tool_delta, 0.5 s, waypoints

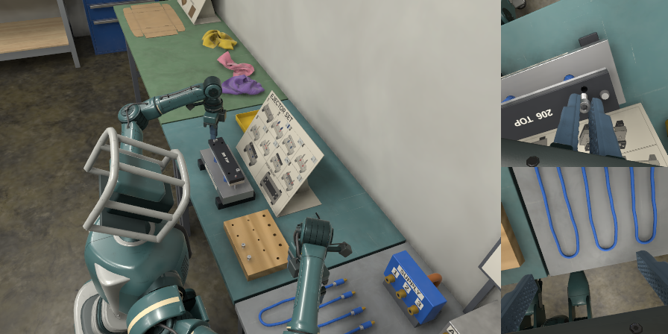R 173 893 532, 0 100 0, 40 0 -92, 110. L -94 959 1199, 0 100 0, 19 0 98, 11. Base. Camera 1140, 3 68 73, 100 -5 0

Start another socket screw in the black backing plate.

R500500500 L502500516500500500489 B500500500
